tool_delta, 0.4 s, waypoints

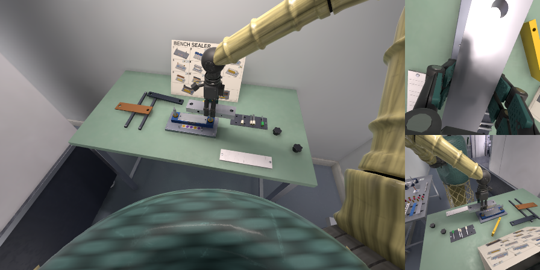R 40 545 550, 1 100 -1, 24 0 97, 58. Base. Head -3 54. Camera 694, 0 81 59, 100 0 0

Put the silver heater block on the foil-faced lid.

R591513503500501495491 B500500500
